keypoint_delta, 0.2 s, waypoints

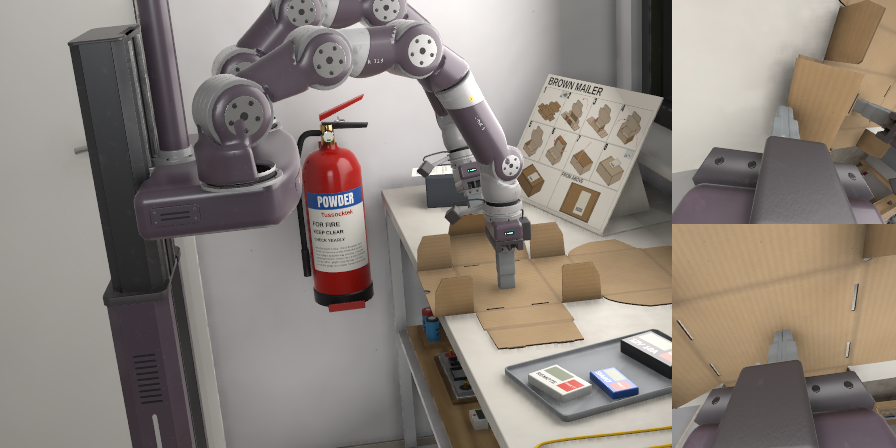R 246 661 1655, 1 100 0, 5 0 -100, 0. L 230 618 1865, 12 94 -33, 5 -33 -94, 0. Base. Camera 676, -3 30 95, 100 10 0

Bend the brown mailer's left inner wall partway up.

R499512499499501505500501495 L499492484504491483503497491 B500500500
